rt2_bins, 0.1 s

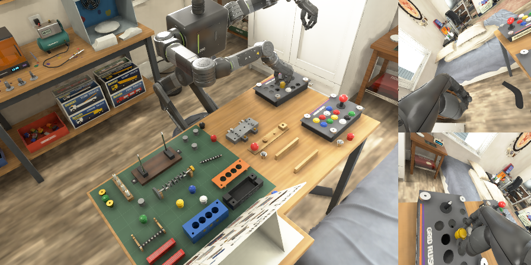R 496 131 871, 0 0 -100, 71 70 0, 12, tips 15 28 124, 15 66 125, 7 44 65, -10 41 58, -22 41 52. L 369 463 993, 0 -1 -100, -95 -31 0, 0, tips 12 -44 121, 24 -47 125, 7 -54 126, -10 -42 61, -22 -40 55. Base. Camera 1192 -866 1735, -59 40 -70, 63 77 -10

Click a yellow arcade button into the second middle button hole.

0 128 128 126 128 128 128 255 128 128 128 128 128 128 128 128 128 128 128 128 128 128 128 128 128 128 128 128 128 254 128 128 128 128 128 128 128 128 128 128 128 128 128 128 128 128 128 128
